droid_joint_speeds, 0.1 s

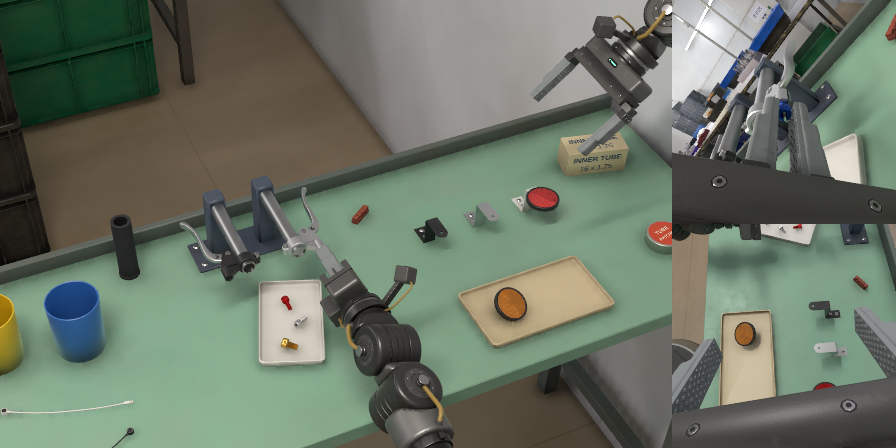R joints 161 20 112 117 71 32 -79, 411 -474 294, 56 48 -68, 75 -64 16, 110. L joints 46 -18 -45 60 -2 -17 137, 697 -251 110, 71 -71 -4, -33 -27 -91, 10. Torso joints 617. Camera 252 867 1305, 26 -68 -68, -93 -36 0

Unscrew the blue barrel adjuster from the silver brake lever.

[-0.02, 0.02, 0.01, -0.02, 0.00, -0.01, 0.00, 0.00, 0.20, 0.12, -0.44, -0.10, 0.18, 0.06, -0.55, 0.77, 0.004]
